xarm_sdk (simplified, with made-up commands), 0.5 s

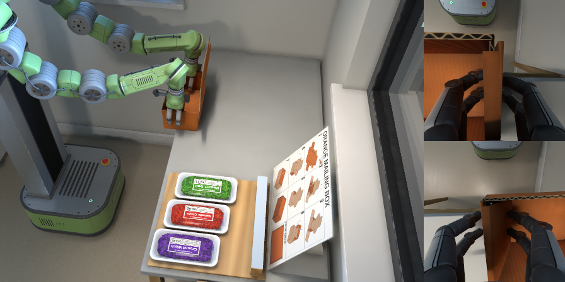R 594 -50 838, -6 3 -100, 0 100 3, 43, tips 18 -28 146, 18 30 147, -18 31 147, -18 -29 147. L 595 197 798, -16 4 -99, 0 100 4, 3, tips 18 4 144, 18 -15 144, -18 -14 143, -18 5 145. Base. Camera 887 -1263 2104, -8 66 -75, 99 13 1
right.set_servo_cartesian([594.1, -49.5, 837.5, 178.5, -3.4, -179.8])
right.set_gripper_position(288)
right.move_thumb(18.4, -28.4, 146.3)
right.move_index(18.4, 30.3, 146.9)
right.move_middle(-18.4, 30.9, 146.7)
right.move_ring(-18.4, -29.2, 146.6)
left.set_servo_cartesian([595.2, 197.0, 798.1, 177.7, -9.2, -179.7])
left.set_gripper_position(20)
left.move_thumb(18.3, 4.3, 144.5)
left.move_index(18.4, -14.6, 144.1)
left.move_middle(-18.4, -14.2, 143.2)
left.move_ring(-18.4, 4.6, 144.9)
base.move(0.0, 0.0, 0.0)

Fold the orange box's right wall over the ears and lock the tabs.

right.set_servo_cartesian([591.3, -54.8, 817.7, 180.3, -12.1, -180.4])
right.set_gripper_position(300)
right.move_thumb(18.4, -29.8, 146.2)
right.move_index(18.4, 30.2, 147.0)
right.move_middle(-18.4, 29.4, 146.8)
right.move_ring(-18.4, -30.5, 146.6)
left.set_servo_cartesian([589.6, 197.6, 785.4, 177.7, -11.9, -179.7])
left.set_gripper_position(0)
left.move_thumb(18.2, -16.4, 131.2)
left.move_index(18.4, 16.2, 126.8)
left.move_middle(-18.4, 13.7, 128.2)
left.move_ring(-18.4, -26.5, 122.6)
base.move(0.1, -0.1, 0.0)
